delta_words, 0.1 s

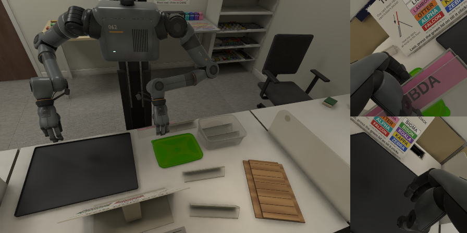R -479 672 572, 1 100 -1, 32 -1 -95, 40, tips 16 19 124, 26 75 124, 6 75 125, -13 40 66. L -33 688 629, 0 100 1, -31 -1 95, 46, tips 17 8 123, 24 -55 122, 6 -54 121, -13 -52 118. Base. Camera 814, 5 68 73, 100 -7 0

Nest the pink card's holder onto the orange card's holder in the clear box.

R right 0 tipaway 0 close 1t500500500i499499500m500500500r500500500 L right 53 away 18 tipaway 0 close 15t500488502i500504498m500503498r500503499 B500500500
